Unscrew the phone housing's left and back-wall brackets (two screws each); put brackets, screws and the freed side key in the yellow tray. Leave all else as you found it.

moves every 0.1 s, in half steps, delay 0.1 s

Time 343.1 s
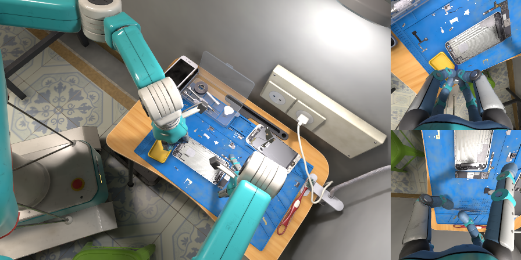C568 R534676278500600500599500517016t500485611i593500611m500514611r405500610e489616221 L492674312509600497598490480003t500508623i508500623m500492623r491500623e448631373

L501498499487380504500i484503490m502516490r518503489e496524493
L501498499488380505500i484503490m502516490r518503489
L503498497488380505500i484503490m502516490r518503489
L503498500489380502500i484503490m502516490r518503489
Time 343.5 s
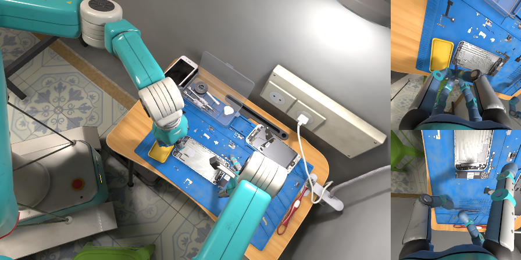C568 R534676278500600500599500517016t500485611i593500611m500514611r405500610e489616221 L493674312510599496577495564003t500508623i508500623m500492623r491500623e447635372

L501496501490390504500i484503490m502516490r518503489e499506499
L500490500494434503500i484503490m502516490r518503489
L500484500497476500500i484503490m502516490r518503489
Lt500491495i486503492m502513492r515503491
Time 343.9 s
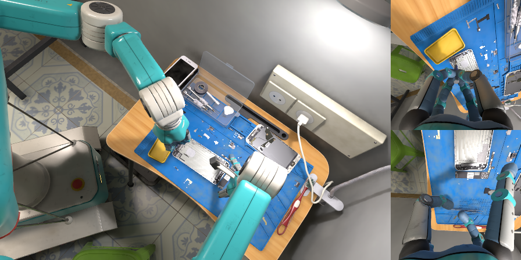C568 R534676278500600500599500517016t500485611i593500611m500514611r405500610e489616221 L493673312510599497525501597003t500508623i508500623m500492623r491500623e447637371

Lt500493496i489503494m502511494r513503493
Lt500492496i488503494m502511494r513503493
Li488503493m502511494r513503493
Li487503493m502511494r513503493
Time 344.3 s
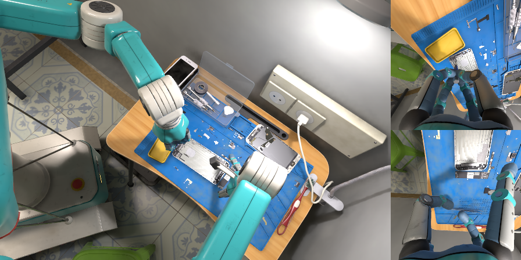C568 R534676278500600500599500517016t500485611i593500611m500514611r405500610e489616221 L493672312511599496524501597004t500509623i509500623m500491623r490500623e447636371

Li487503493m502511494r513503493
Li487503493m502511494r513503493
Li487503493m502511494r513503493
Li487503493m502511494r513503493
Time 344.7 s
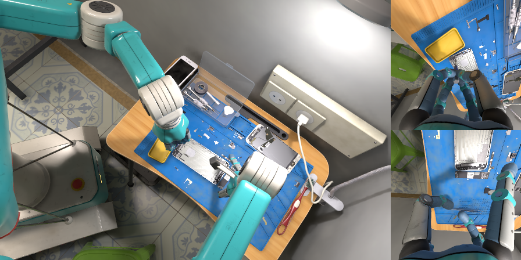C568 R534676278500600500599500517016t500485611i593500611m500514611r405500610e489616221 L493672312511599496524501597004t500508623i509500623m500491623r490500624e447636371

Li487503493m502511494r513503493
Li487503493m502511494r513503493
Li487503493m502511494r513503493
Li487503493m502511494r513503493
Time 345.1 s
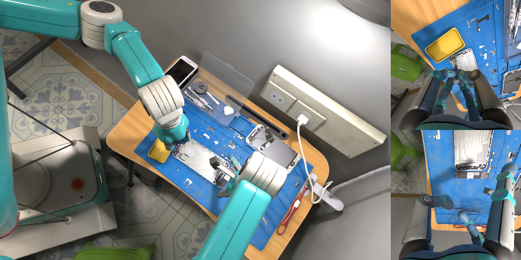C568 R534676278500600500599500517016t500485611i593500611m500514611r405500610e489616221 L493672312511599496524501597004t500508623i509500623m500491623r490500624e447636371

Li487503493m502511494r513503493
Li487503493m502511494r513503493
Li487503493m502511494r513503493
Li487503493m502511494r513503493
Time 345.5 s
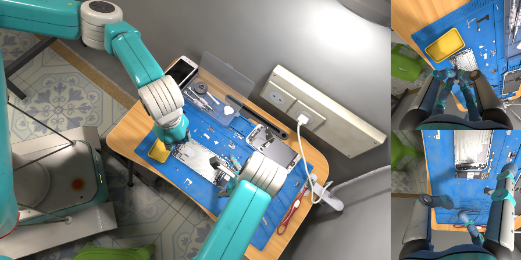C568 R534676278500600500599500517016t500485611i593500611m500514611r405500610e489616221 L493672312511599496524501597004t500508623i509500623m500491623r490500624e447636371

Li487503493m502511494r513503493
Li487503493m502511494r513503493
Li487503493m502511494r513503493
Li487502493m502511494r513503493
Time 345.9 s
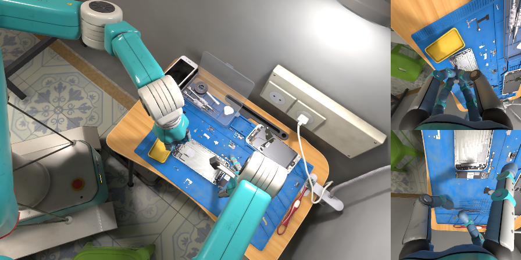C568 R534676278500600500599500517016t500485611i593500611m500514611r405500610e489616221 L493672312511599496524501597004t500508623i509500623m500491623r490500624e447636371

Li487502493m502511494r513503493
Li487502493m502511494r513503493
Li487502493m502511494r513503493
Li487502493m502511494r513502493
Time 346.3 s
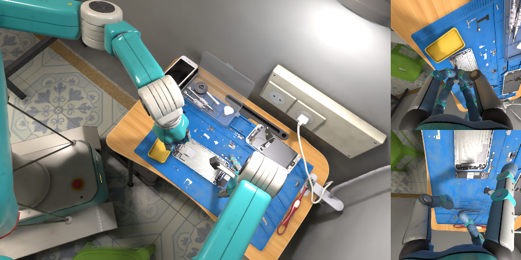C568 R534676278500600500599500517016t500485611i593500611m500514611r405500610e489616221 L493672312511599496524501597004t500508623i509500623m500491623r490500624e447636371

Li487502493m502511494r513502493
Li487502493m502511494r513502493
Li487502493m502511494r513502493
Li487502493m502511494r513502493
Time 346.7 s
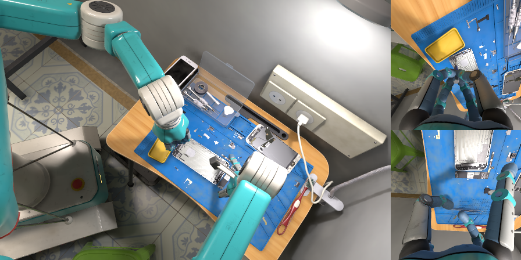C568 R534676278500600500599500517016t500485611i593500611m500514611r405500610e489616221 L493672312511599496524501597004t500508623i509500623m500491623r490500624e447636371

Li487502493m502511494r513502493
Li487502493m502511494r513502493
Li487502493m502511494r513502493
Li487502493m502511494r513502493
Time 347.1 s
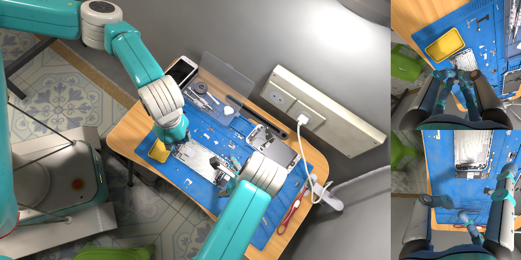C568 R534676278500600500599500517016t500485611i593500611m500514611r405500610e489616221 L493672312511599496524501597004t500508623i509500623m500491623r490500624e447636371

Li487502493m502511494r513502493
Li487502493m502511494r513502493
Li487502493m502511494r513502493
Li487502493m502511494r513502493
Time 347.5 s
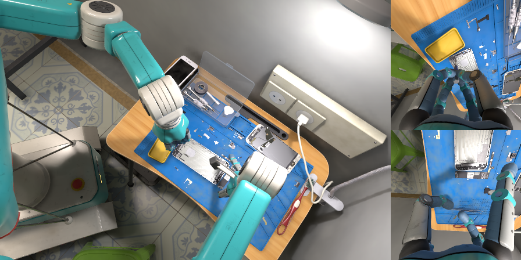C568 R534676278500600500599500517016t500485611i593500611m500514611r405500610e489616221 L493672312511599496524501597004t500508623i509500623m500491623r490500624e447636371

Li487502493m502511494r513502493
Li487502493m502511494r513502493
Li487502493m502511494r513502493
Li487502493m502511494r513502493
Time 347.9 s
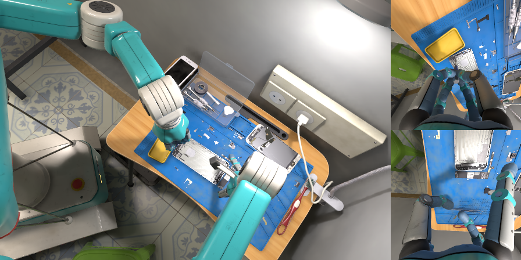C568 R534676278500600500599500517016t500485611i593500611m500514611r405500610e489616221 L493672312511599496524501597004t500508623i509500623m500491623r490500624e447636371

Li487502493m502511494r513502493
Li487502493m502511494r513502493
Li487502493m502511494r513502493
Li487502493m502511494r513502493
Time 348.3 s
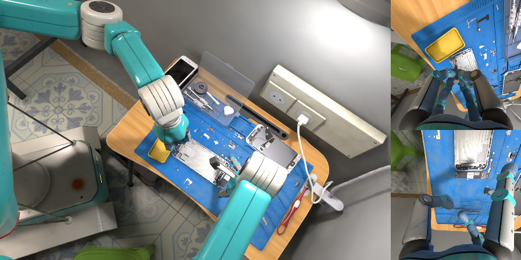C568 R534676278500600500599500517016t500485611i593500611m500514611r405500610e489616221 L493672312511599496524501597004t500508623i509500623m500491623r490500624e447636371

Li487502493m502511494r513502493
Li487502493m502511494r513502493
Li487502493m502511494r513502493
Li487502493m502511494r513502493
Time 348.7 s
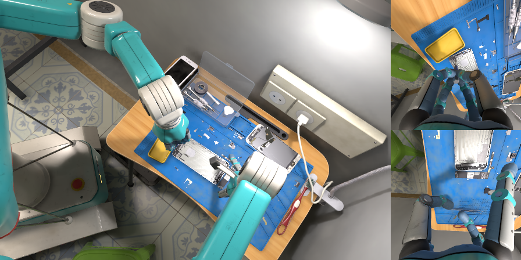C568 R534676278500600500599500517016t500485611i593500611m500514611r405500610e489616221 L493672312511599496524501597004t500508623i509500623m500491623r490500624e447636371

Li487502493m502511494r513502493
Li487502493m502511494r513502493
Li487502493m502511494r513502493
Li487502493m502511494r513502493
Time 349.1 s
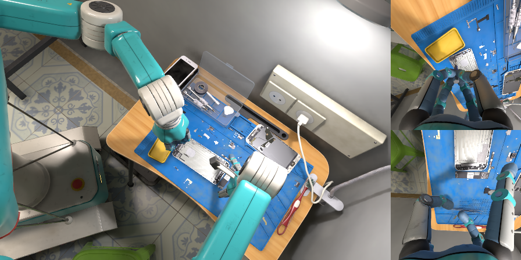C568 R534676278500600500599500517016t500485611i593500611m500514611r405500610e489616221 L493672312511599496524501597004t500508623i509500623m500491623r490500624e447636371

Li487502493m502511494r512502493
Li487502493m502511494r512502493
Li487502493m502511494r513502493
Li487502493m502511494r513502493
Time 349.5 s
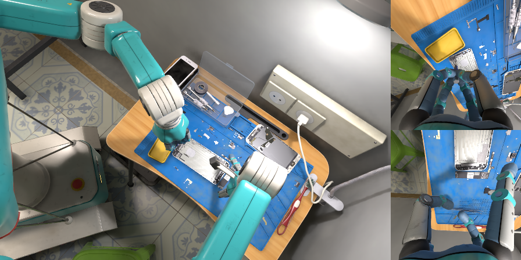C568 R534676278500600500599500517016t500485611i593500611m500514611r405500610e489616221 L493672312511599496524501597004t500508623i509500623m500491623r490500624e447636371

Li487502493m502511494r513502493
Li487502493m502511494r513502493
Li487502493m502511494r513502493
Li487502493m502511494r513502493
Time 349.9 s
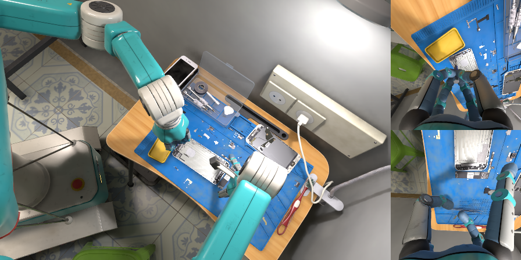C568 R534676278500600500599500517016t500485611i593500611m500514611r405500610e489616221 L493672312511599496524501597004t500508623i509500623m500491623r490500624e447636371

Li487502493m502511494r512502493
Li487502493m502511494r512502493
Li487502493m502511494r512502493
Li487502493m502511494r513502493
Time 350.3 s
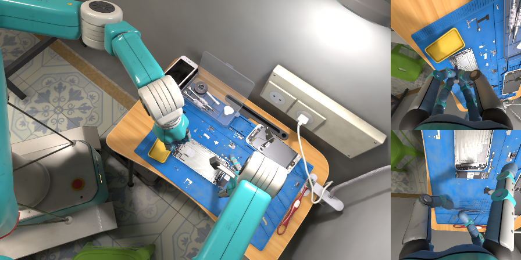C568 R534676278500600500599500517016t500485611i593500611m500514611r405500610e489616221 L493672312511599496524501597004t500508623i509500623m500491623r490500623e447636371

Li487502493m502511494r513502494
Li487502493m502511494r512502494
Li487502493m502511494r513502493
Li487502493m502511494r513502493
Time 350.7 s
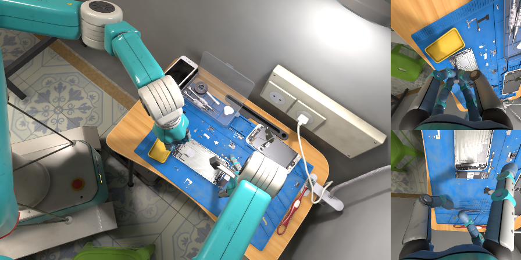C568 R534676278500600500599500517016t500485611i593500611m500514611r405500610e489616221 L493672312511599496524501597004t500508623i508500623m500491623r490500624e447636371

Li487502493m502511494r513502493
Li487502493m502511494r513502493
Li487502493m502511494r513502493
Li487502493m502511494r513502493
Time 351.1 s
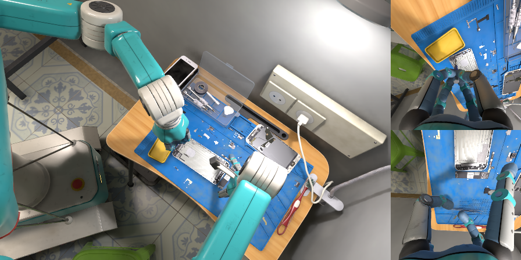C568 R534676278500600500599500517016t500485611i593500611m500514611r405500610e489616221 L493672312511599496524501597004t500508623i509500623m500491623r490500624e447636371

Li487502493m502511494r513502493
L497490500i487502493m502511494r513502493
L491476502497500494500i487502493m502511494r513502493
L481468509494500487500i487502493m502511494r513502493
